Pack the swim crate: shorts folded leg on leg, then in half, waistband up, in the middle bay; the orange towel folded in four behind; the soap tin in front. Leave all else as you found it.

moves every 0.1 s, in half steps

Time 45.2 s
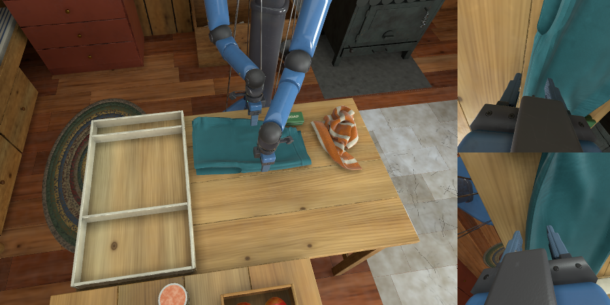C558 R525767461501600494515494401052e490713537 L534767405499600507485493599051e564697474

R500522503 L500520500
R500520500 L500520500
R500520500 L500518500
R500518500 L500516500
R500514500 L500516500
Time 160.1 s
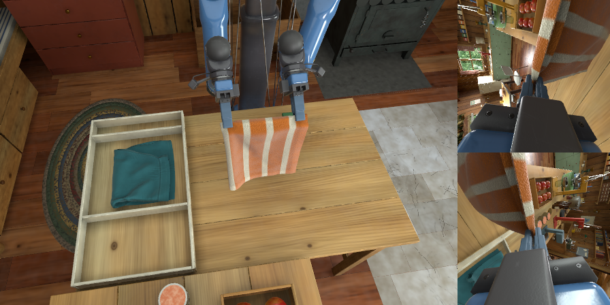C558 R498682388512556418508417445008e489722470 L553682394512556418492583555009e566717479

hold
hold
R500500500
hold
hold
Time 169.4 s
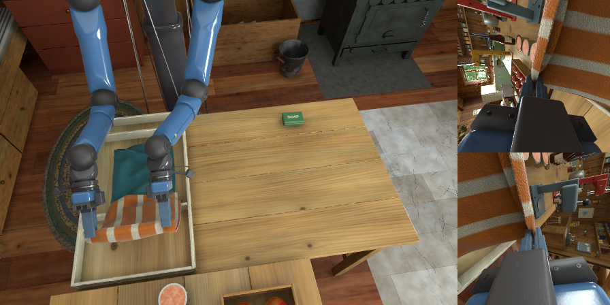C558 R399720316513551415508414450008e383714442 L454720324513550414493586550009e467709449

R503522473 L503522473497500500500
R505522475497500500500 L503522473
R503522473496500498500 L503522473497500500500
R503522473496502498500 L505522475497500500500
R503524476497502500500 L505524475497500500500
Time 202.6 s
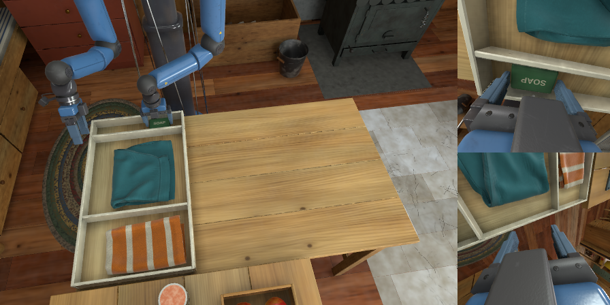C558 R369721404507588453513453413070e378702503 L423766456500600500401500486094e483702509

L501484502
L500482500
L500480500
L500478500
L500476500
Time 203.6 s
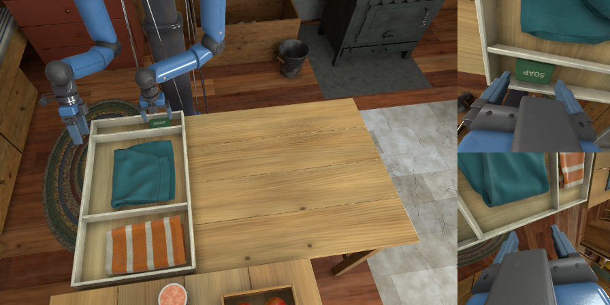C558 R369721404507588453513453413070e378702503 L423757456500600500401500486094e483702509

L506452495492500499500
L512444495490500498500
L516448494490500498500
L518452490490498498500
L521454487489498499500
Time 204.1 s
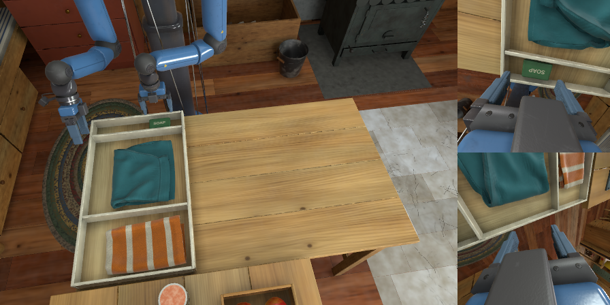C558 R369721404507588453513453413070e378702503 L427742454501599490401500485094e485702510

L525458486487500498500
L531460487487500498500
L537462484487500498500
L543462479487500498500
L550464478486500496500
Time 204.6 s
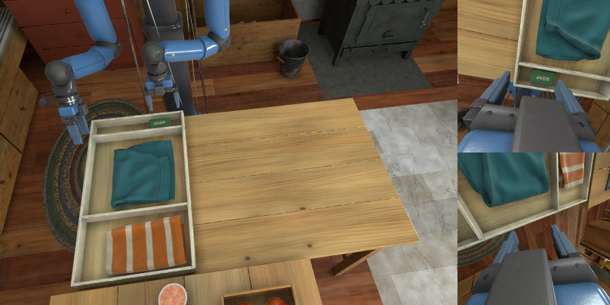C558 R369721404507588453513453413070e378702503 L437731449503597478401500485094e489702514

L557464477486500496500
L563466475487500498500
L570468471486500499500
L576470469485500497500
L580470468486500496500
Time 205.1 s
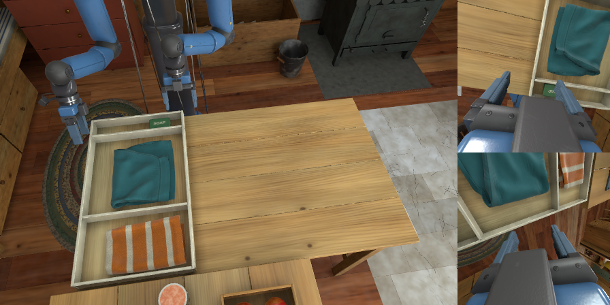C558 R369721404507588453513453413070e378702503 L456722442504594465401499486094e493701522

L586472465486500496500
L592474463486500496500
L597476459486500496500
L594480461487498498500
L558488476492498499500
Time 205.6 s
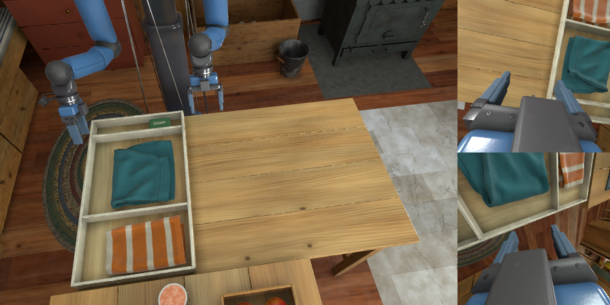C558 R369721404507588453513453413070e378702503 L481716432506589454401500485094e487700529

L519496491
L502498499499500498500
hold
hold
hold
L499502498
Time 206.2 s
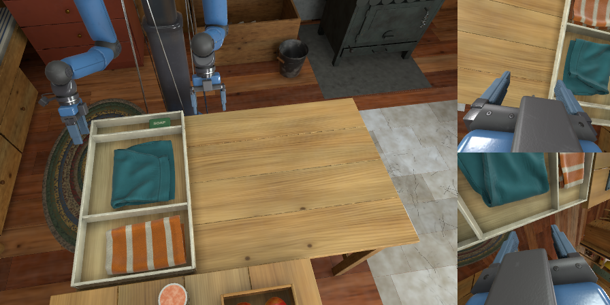C558 R369721404507588453513453413070e378702503 L482715431507588454401500485094e487700529

hold
hold
hold
L498500501
hold
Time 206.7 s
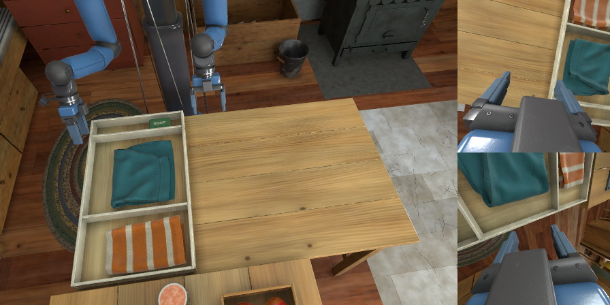C558 R369721404507588453513453413070e378702503 L482716431507588454401500485094e487700529

hold
hold
hold
hold
hold
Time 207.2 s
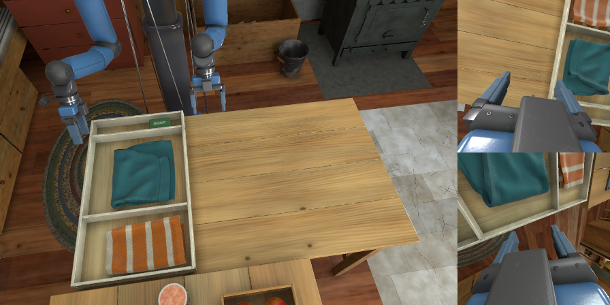C558 R369721404507588453513453413070e378702503 L481716431507588454401500485094e487700529

done
